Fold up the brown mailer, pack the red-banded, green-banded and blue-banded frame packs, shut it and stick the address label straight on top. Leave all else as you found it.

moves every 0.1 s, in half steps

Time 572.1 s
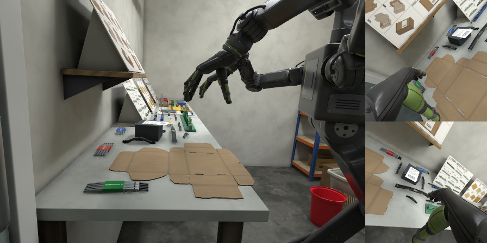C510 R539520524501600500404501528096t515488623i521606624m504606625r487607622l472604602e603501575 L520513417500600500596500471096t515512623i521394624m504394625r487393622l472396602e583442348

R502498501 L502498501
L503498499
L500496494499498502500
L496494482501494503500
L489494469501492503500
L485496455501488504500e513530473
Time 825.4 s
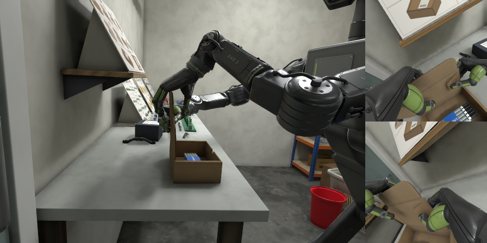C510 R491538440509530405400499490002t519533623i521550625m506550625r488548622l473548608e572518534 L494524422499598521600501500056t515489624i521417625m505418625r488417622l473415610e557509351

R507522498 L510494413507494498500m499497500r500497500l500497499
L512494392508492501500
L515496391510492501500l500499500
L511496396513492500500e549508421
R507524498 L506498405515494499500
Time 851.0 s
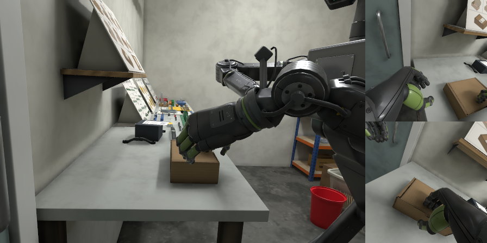C510 R529555423484598486401483495038t515520625i521573625m504572624r488573621l472576609e548491504 L512532364496571571600500505028t515475624i521432625m504432625r487431622l473429609e606523306

Rm500506505
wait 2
Rm500507504
R503524503
R503528503m500508504
R503530503
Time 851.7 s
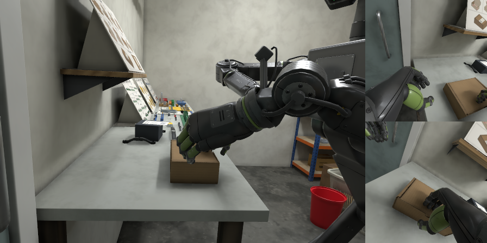C510 R529554423484598486402483495037t515520625i521573625m504572625r488573621l472576609e548491504 L512532364496571571600500505028t515475624i521432625m504432625r487431622l473429609e606523306

R504530501
R503532503m500509505
R503532503
hold
R503534503m500510505
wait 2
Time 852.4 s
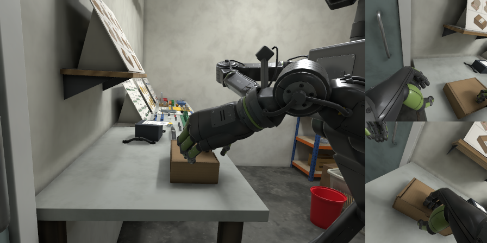C510 R529555423483597486402482495038t515520625i521573625m504573624r488573621l472576609e547491504 L512532364496571571600500505028t515475624i521432625m504432625r487431622l473429609e606523306

Rm500510506
R501534503
Rm499511506
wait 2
R503506503498500493500m500512506
R503480503499500496500
R494460511500500500500e502470513
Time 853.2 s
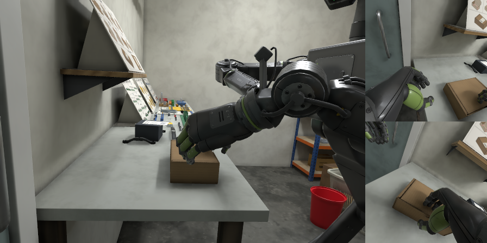C510 R529552423483598487402482495043t515520625i521573625m504583630r488573621l472576609e547490504 L511532364496571571600500505028t515475624i521432625m504432625r487431622l473429609e606523306

R492446525501500504500m500501500
R488452555501500511500m500493497
R479466584501500515500m500492496e533480585
R470476604501502517500m500493497e547480600
R465480611503502518500m500496498
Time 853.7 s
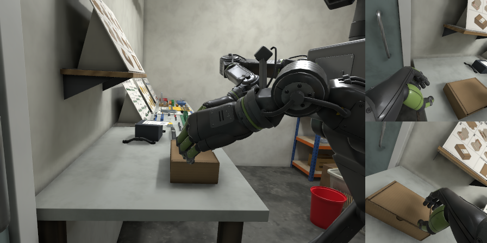C510 R522542443471595488404471496039t515520625i521573625m504575626r488573621l472576609e555483521 L512532364496571571600500505028t515475624i521432625m504432625r487431622l473429609e606523306

R465482611503502518500
R468484609504502518500e577498597
R474486611504502520500e586504585
R480490611504506525500e588518578
R489496608503508528500e588528565
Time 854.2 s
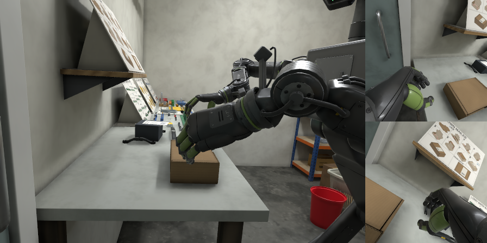C510 R514539473453588493412452497038t515520625i521573625m504573625r488573621l472576609e577484546 L511532364496571571600500505028t515475624i521432625m504432625r487431622l473429609e606523306

R495502606504510531500e585526555
R498508607504512533500e584528545 Le497504503
R501508604503512535500e579522535
R500508601505512535500
R494512593504512531500
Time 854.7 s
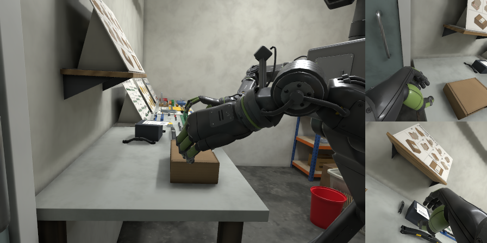C510 R512540502428570503431428503038t515520625i521573625m504573625r488573621l472576609e599490558 L511532365496571571600500505028t515475624i521432625m504432625r487431622l473429609e606523307

R476520572503510524500
R458528549503506518500
R441536525
R437538511
R460522501
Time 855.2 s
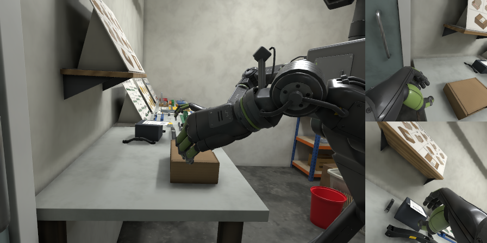C510 R499549511422562506438421504038t515520625i521573625m504573625r488573621l472576609e593494555 L511532365496571571600500505028t515475624i521432625m504432625r487431622l473429609e606523307

hold
hold
hold
R502498501
hold
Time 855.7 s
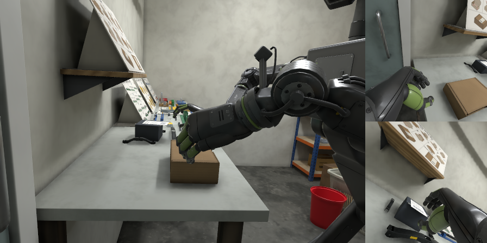C510 R499549512422562506438421505038t515520625i521573625m504573625r488573621l472576609e592495555 L511532365496571571600500505028t515475624i521432625m504432625r487431622l473429609e606523307

R494504500
R481512500
R471516499
R469516498
R466510499
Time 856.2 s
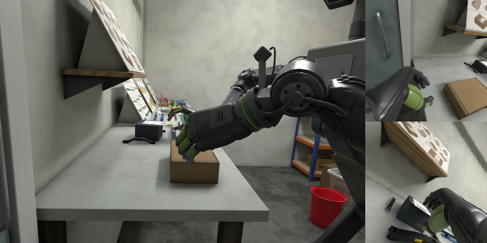C510 R492553511422562506438421505038t515520625i521573625m504573625r488573621l472576609e587496552 L511532365496571571600500505028t515475624i521432625m504432625r487431622l473429609e606523307

R466504501
R465500503
R463498503
R472498501
R489498503
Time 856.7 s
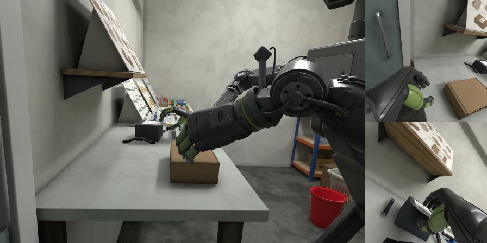C510 R483554512422562506438421505038t515520625i521573625m504573625r488573621l472576609e581498549 L511532365496571571600500505028t515475624i521432625m504432625r487431622l473429609e606523307

hold
hold
hold
hold
Rt500506500i500495500m500495500r500496500l500495500
R501498498500498500500
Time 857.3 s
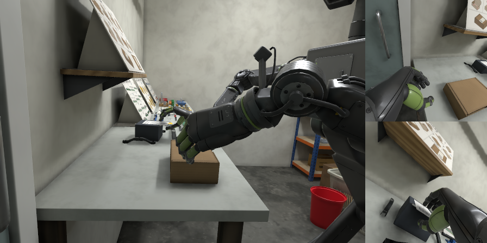C510 R483554512422562506438421505032t515523625i521570625m504570625r488571621l472573609e581498549 L511532364496571571600500505028t515475624i521432625m504432625r487431622l473429609e606523307

Rt500506500i500495500m500495500r500496500l500495500
R502498501t500505500i500495500m500495500r500496500l500495500
Rt500505500i500495500m500495500r500496500l500495500
Rt500505500i500495500m500495500r500496500l500494500
Rt500505500i500495500m500495500r500496500l500494500
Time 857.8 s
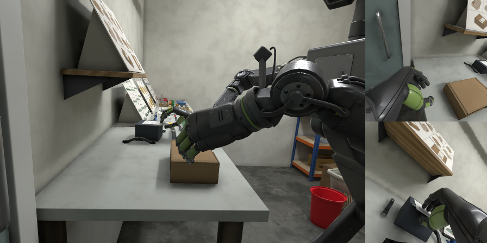C510 R483554512422562506438421504017t515531625i521562625m504563625r488565621l472565609e581498549 L511532365496571571600500505028t515475624i521432625m504432625r487431622l473429609e606523307

Rt500505500i500495500m500495500r500496500l500494500
Rt500505500i500495500m500495500r500496500l500494500
Rt500505500i500495500m500495500r500496500l500494500
Rt500505500i500494500m500495500r500496500l500494500
Rt500504498i500497499m500498499r500491500
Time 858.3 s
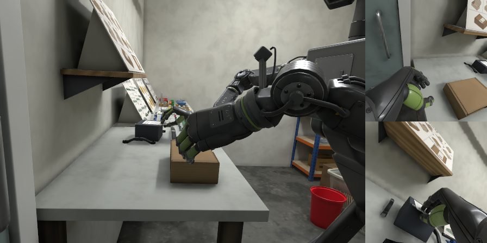C510 R483554512421562506439421504005t515537625i522556626m504557626r488558621l472555610e581498549 L511532364496571571600500505028t515475624i521432625m504432625r487431622l473429609e606523307

Rt501512495i499494497m501496497
Rt502519492i499490495m501494496r500495500
Rt502518493i499488495m501493497r500497499
Rt502515494i499488495r501495498
Rm500493497
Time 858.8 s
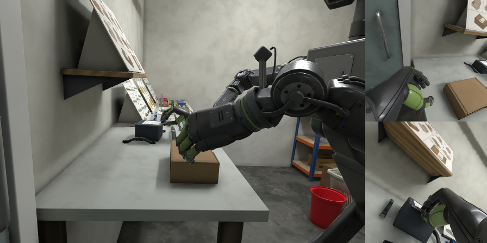C510 R482553512421561506439421504000t515543623i521555625m505556625r488554622l472554609e581498549 L511532364496571571600500505028t515475624i521432625m504432625r487431622l473429609e606523307

Ri499488495l500499500
hold
R504502499i499488495
R511492499
R520482498
R528470499
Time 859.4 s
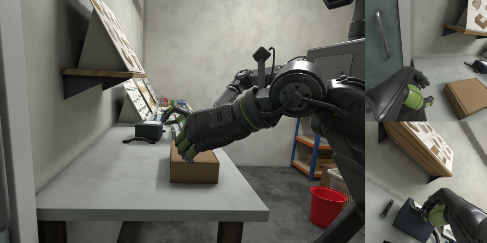C510 R484552512422562506438421504000t515543622i521554625m504554624r488552621l472553609e583497550 L511532365496571571600500505028t515475624i521432625m504432625r487431622l473429609e606523307

R530462499
R530456497499500497500t501510496i500490496m500498499r499500500
R533454496499500496500t501506498i500492497m500499500
R537450497500500494500
R540446499500500494500i499494498
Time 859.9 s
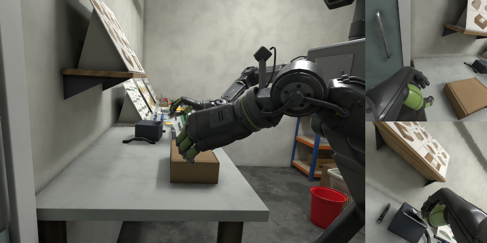C510 R492541511424564506436423504000t515543622i521553624m504553624r487550621l472553609e593492555 L511532365496571571600500505028t515475624i521432625m504432625r487431622l473429609e606523307

R545444498498500493500t502508498i499494498m500498499
R549442497499500491500
R554440497499500491500t502508497i499493497l500499500
R554440495501500492500t502508497i499491497m500497499
R537462497l500499500
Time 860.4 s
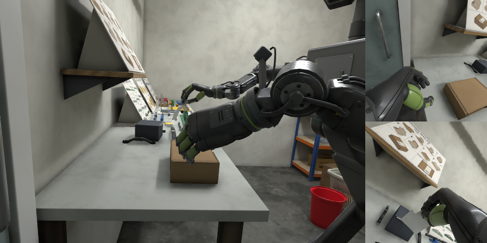C510 R506525510429570506430429505000t515543623i521553625m504553624r487550621l472552609e609489560 L511532365496571571600500505028t515475624i521432625m504432625r487431622l473429609e606523307

R513486498t502509497
hold
Rl500499500
R500498494498498499500 Lt500499500i500501500r500502500l500502500
R499496458498494499500 Lt501493499i500503500m500502500
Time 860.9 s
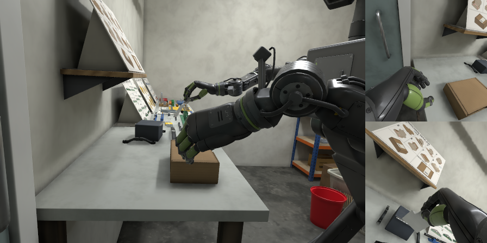C510 R507524510430571505429429505000t515543623i521553625m504553624r487550621l472551610e610488561 L511532365496571571600500505028t515475624i521432625m504432625r487431622l473429609e606523307

R496492417500490500500e430490483 Lt500499500i500501500m500501500e500502500
R494494397502490501500 Lt500493498i500504499m500502499
R492492396500490500500 Lt500501500i500501500m500501500
R497496394500488500500 Li500499500
R501494395500488500500e412494454 Li500498500
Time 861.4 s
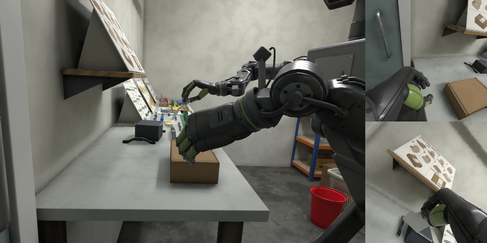C510 R505523484429571498429429498000t515543623i521553625m504553624r487550621l472551609e588487553 L511532364496571571600500505022t515471624i521435625m504434625r487433622l473431609e606524307

R509494398500488500500e416494449 Li500499500
R514494401500488500500e422496443
R521498399500488500500e423498434
R525498399500488500500e427500434
R526496401500488500500e433506427
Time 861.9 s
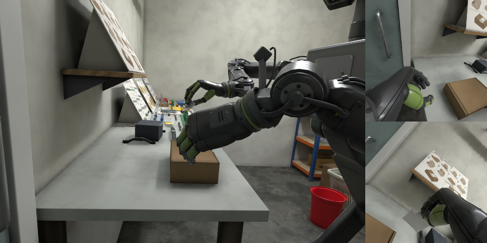C510 R509522456430571490430430490000t515543623i521553625m504553624r487550621l472551609e566486537 L511532364496571571600500505023t515472624i521433625m504434625r487433622l473431609e606524307

R528498402500488500500t503510496i499491496e437510422
R530500404499490502500e440510415
R528502408499490502500e448506415 L501498504500502500500
R523514423500490500500 L499500515493514502500
R516524444498494499500 L496500526484526503500
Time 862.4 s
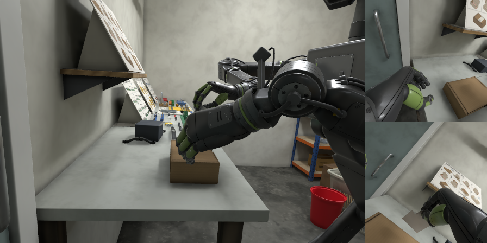C510 R515524430431571484431429483000t514543623i520553625m504553624r487550621l472551609e552488516 L511532365499572569600501501023t515472624i521433625m504434625r487433622l473431609e604524307

R508542469498496499500 L494502536480532504500
R501554492e496530482 L494504538480532504500
R504554501 L494504536482532504500
R510550501 L496502532482534504500
R514546503 L496504532480534504500
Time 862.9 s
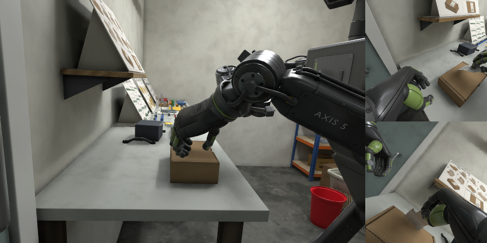C510 R517537426432571482431429482000t515543623i520552625m504552624r487550621l472551609e550497510 L510535373515583553596502471023t515472624i521433625m504434625r487433622l473431609e592523314

R514540503t502512495i500493497 L495502534480532504500
R514536503e501522492 L494504536482532504500
R516536503e501520492 L495504534482532504500
R516532503e503522492 L495504534482532504500
R514528503e502518494 L495502534481532506500
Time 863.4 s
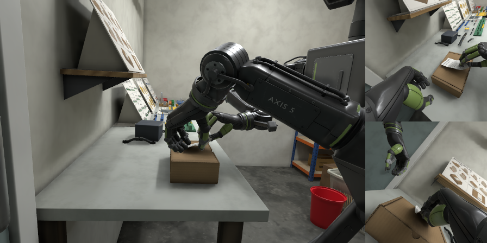C510 R520548426432571482432429482000t515544623i521553625m504552624r487550621l472551609e551505508 L508537381524592531582498443023t515472624i521433625m504434625r487433622l473431609e579520322

R508518503e501512496 L497504535479532506500
R504504501 L497504535480532504500
L497504535482532504500
L497502535482532504500
L497504535482532504500
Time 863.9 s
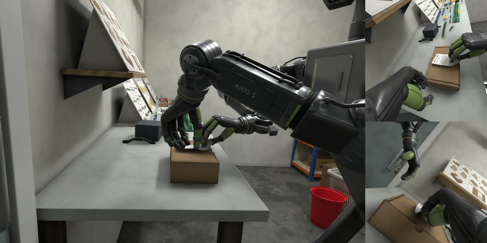C510 R521550426432571482431429482000t515544623i521553625m504552624r487550621l472551609e551506508 L507539390526596506561488422023t515472624i521433625m504434625r487433622l473431609e569516332

L498504533482530504500
L499502521489518503500
hold
hold
hold
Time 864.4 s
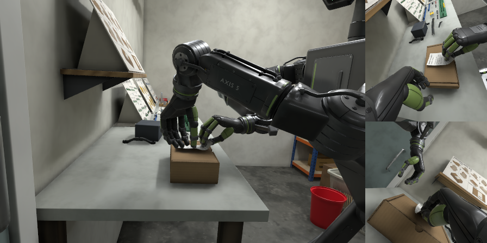C510 R521550426432571482431429482000t515544623i521553625m504552624r487550621l472551609e551506508 L506540394524597494550482415023t515472624i521433625m504434625r487433622l473431609e564514337

hold
hold
L503498499
hold
hold
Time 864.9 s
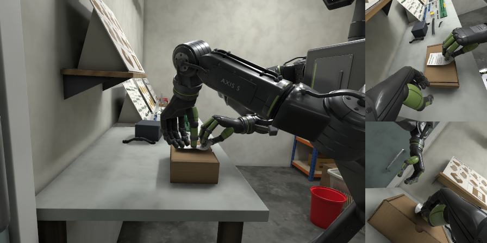C510 R521550426432571482431429482000t515544623i521553625m504552624r487550621l472551609e551506508 L506540393524597494550483415023t515472624i521433625m504434625r487433622l473431609e565514337

hold
R499498502500492500500
R497498503500486500500
R495498503500484500500
R495498503500484500500
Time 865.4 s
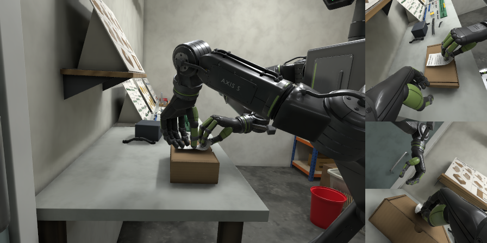C510 R520550426433571477433430477000t515544623i521553625m504552624r487550621l472551609e552504512 L506540393524597494550483415023t515472624i521433625m504434625r487433622l473431609e565514337

R497498503500490500500
hold
hold
R503498499506500502500 L503502537
R501498496510498501500 L505506573
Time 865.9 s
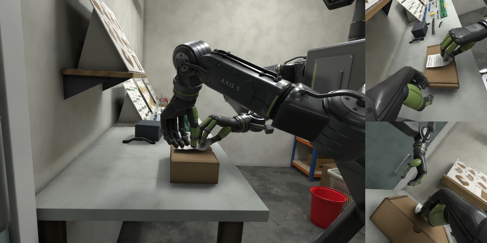C510 R520550426434571475434430472000t515544623i521553625m504552624r487550621l472551609e552502514 L506540396524597495550483415023t515472624i521433625m504434625r487433622l473431609e564514338

R501500496513498500500t503511496i499492497e492486485 L505506588
R501500496515500501500 L503506585
R502500494514498503500 L502508577499500502500
R502502494512498502500 L501512566
Rt503512496i499489496m501497499 L501514553
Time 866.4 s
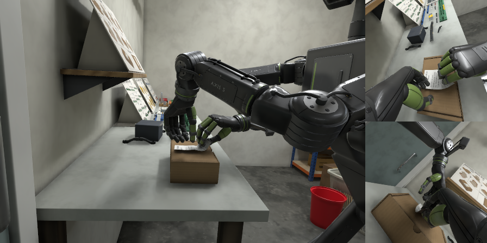C510 R520550425434573482436433463000t514545622i521553625m504552624r487550621l472551609e551499510 L507543417524597494550482415023t515472624i521433625m504434625r487433622l473431609e559515351

R503500499503500499500t504514494i499488495m501496498r501499500 L503514543
Rt504516493i499486494 L503508524
Rm500495498
Rt504515493
hold
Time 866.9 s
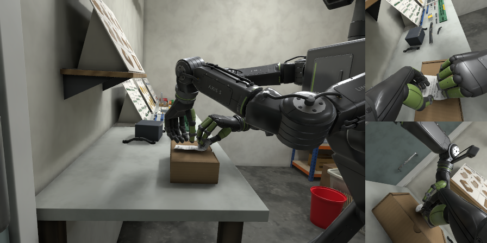C510 R520551425434573483435434462000t514545623i521554625m504552624r488550621l472551609e550499510 L507545423524597494550483415023t515472624i521433625m504434625r487433622l473431609e558516355

hold
L502498501
R502498501500498500500
R501498503500492500500
R499496504500486500500
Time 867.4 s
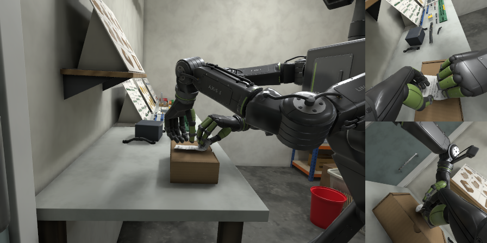C510 R520550425435573481436434461000t515545622i521554625m504552624r488550621l472551609e551498512 L507545423524597494550483415023t515472624i521433625m504434625r487433622l473431609e558516355

R498496506500486500500t504508497i500489496m500498499
R501496504500490500500e503480516
R501496503e501488504
hold
hold
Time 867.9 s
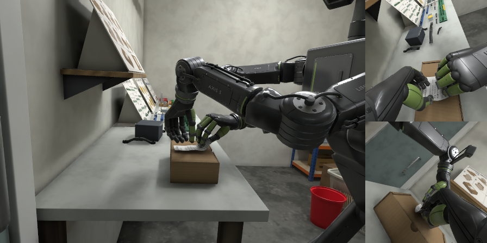C510 R519550426437574477439434456000t516544623i522553625m504552624r488550621l472551609e552495515 L507545424524597494550483415023t515472624i521433625m504434625r487433622l473431609e558516355

L503512499
L503524499
L503528499
L503522499
L503512499
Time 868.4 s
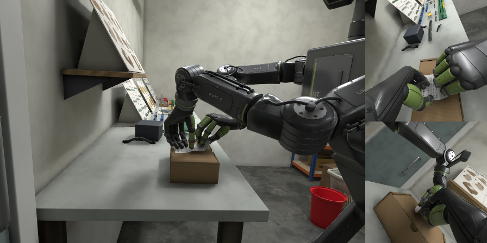C510 R519550426436574477439434456000t516544623i522553625m504552624r488550621l472551609e552495515 L507550424523597494550483415023t515472624i521433625m504434625r488433621l473431609e559519355

hold
hold
Rt502510496i498489495 Lm500498501
hold
Rt502511496 L503504499r500498501
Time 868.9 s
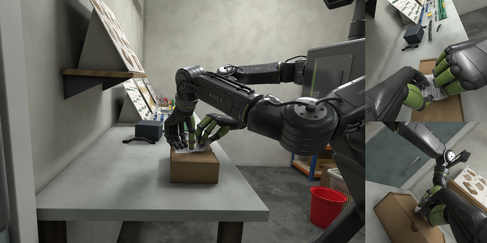C510 R519550426436574477439434456000t515544623i522553625m504552624r488550621l472551609e552495515 L507550424523597494550483415023t515472624i521433625m504435625r488434621l473431609e559519355

Rm500497498 L503506499m499497501
hold
hold
hold
Lm500496502r500497501
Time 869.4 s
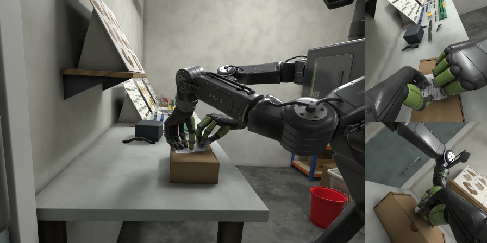C510 R519550426436574477439434456000t515544623i522553625m504553624r488550621l472551609e552495515 L507551424523597494550483415023t515472624i521433625m504435625r488434621l473431609e560519355

hold
hold
R503498497500502500500 Lr499497501
R502498494500508500500 L503506499m500495502
R503500492500510500500 Lr499496501
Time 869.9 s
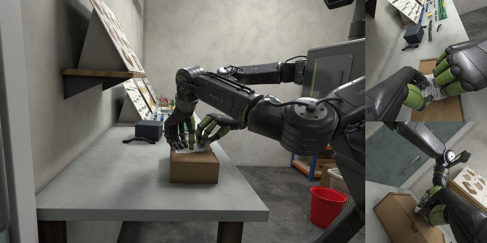C510 R519550426436574479438434458000t515544623i521552625m504553624r488550621l472551609e551496514 L507551424523597494550483415023t515472624i521433625m504435625r488434621l473431609e559519355

R503500491500508500500t504513494i498488494m501496498
R503498491t505515493i498487494m501495498
R503498492500502500500t505516493
Rt506516493i500488495 Lm500494502
Lm500493503
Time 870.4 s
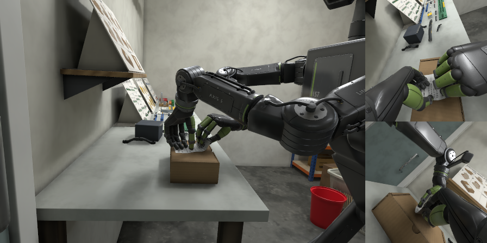C510 R519550425435574482436434461000t513544623i520552625m504553625r488550621l472551609e551498511 L507551424523597494550483415023t515472624i521433625m504435625r487434621l473431609e559519355

Rt505512495i500491496m500496498 Lr500495501
R503496499t502504499i500497499m500499500
R502494501t500499500i499501500m500501500r500501500l500501500
R501494503t500497500i499503500m500503500r500504500l500504500 Lm499492503
Rt500495500i499505500m500505500r500506500l500505500 L503506499
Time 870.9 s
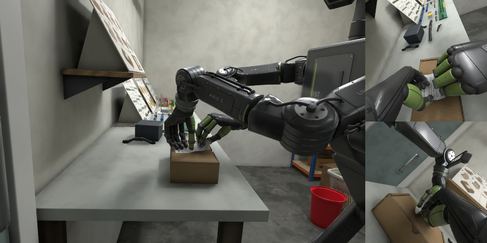C510 R519549425435574481436434460000t513542623i519555625m504555625r488552621l473553609e551497512 L507551423523597494550483415023t515472624i521433625m504434625r488432621l473431609e560519355

Rt501484501i501515500m500513500r500516501l500516500 Lr499497501
R504498501t502481501l500511500
R520498504t502479501i502508500
R538500506t503481502r499503500l500505500e500504500 Lr500498501
R542496508t501496501e501506498
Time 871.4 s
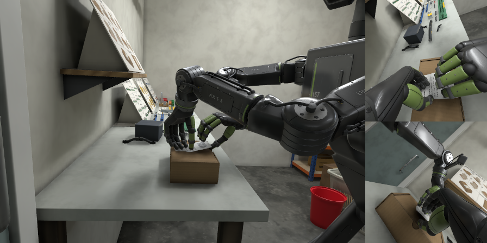C510 R524549427435574481436434461033t516520624i521568625m504567625r488567622l473568610e551498512 L507550424523597495550484415023t515472624i521433625m504434625r487432622l473431609e559519355

R539494509t499505501r500501500e502506501
R532486519499504496500r500501500e505498516 Lm500492503r500499501
R524476535497508489500e511482531
R511462554498512480500t500502500
R498454569498514474500 L503506499
